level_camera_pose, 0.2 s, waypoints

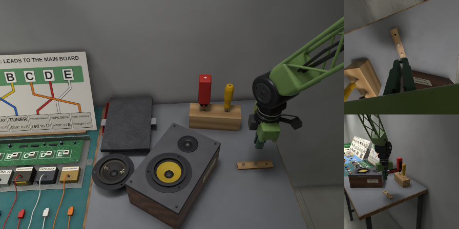R 251 716 542, 0 100 0, -1 0 -100, 8. Base. Camera 840, -2 72 69, 100 2 0
R563679385500600500499500400008 B500500500

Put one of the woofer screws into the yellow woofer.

R551674383500600500499500400000
